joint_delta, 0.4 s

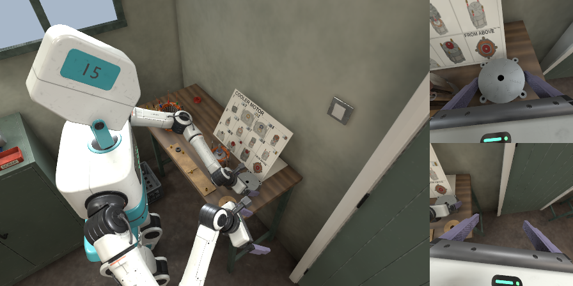R joints 34 57 -19 131 -128 95 41, 490 -297 1021, 61 3 -79, 4 -100 0, 128. L joints 69 3 -101 71 -148 79 103, 599 27 802, 61 22 -76, 34 -94 0, 128. Torso joints 383. Camera 243 -632 1891, 19 65 -73, 96 -28 0

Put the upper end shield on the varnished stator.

L500502500501500499499460
